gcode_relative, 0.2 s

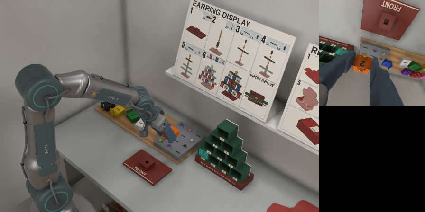R 499 -77 151, 45 1 -89, 0 100 1, 43. Base. Camera -416 -935 1277, 57 54 -62, 69 -72 0

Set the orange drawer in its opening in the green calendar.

G91 G1 X-3.2 Y-47.8 Z5.0 A0.0 B0.0 C0.0 S40.2
